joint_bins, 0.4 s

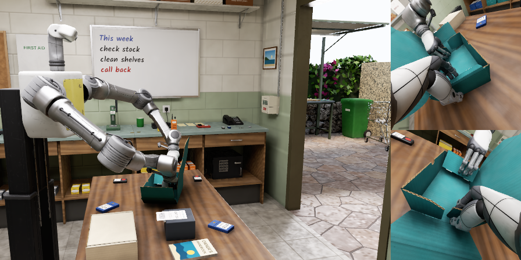R joints 53 29 -84 94 64 -39 0, 521 43 17, -12 -2 -99, 21 98 -4, 0, tips 17 39 134, 25 52 134, 6 52 133, -11 53 130. L joints 55 64 -100 85 -37 34 78, 512 266 52, -1 0 -100, -1 100 0, 49, tips 15 -27 134, 25 -91 135, 6 -94 135, -11 -91 131. Torso joints 868. Base. Camera 689 -1428 619, -2 98 -17, 100 2 0

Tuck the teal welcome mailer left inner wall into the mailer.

128 128 128 128 128 128 128 0 128 128 128 128 128 128 128 128 128 128 128 128 127 127 129 126 129 128 126 111 128 127 128 128 128 128 128 128 128 128 128 128 128 128 128 128
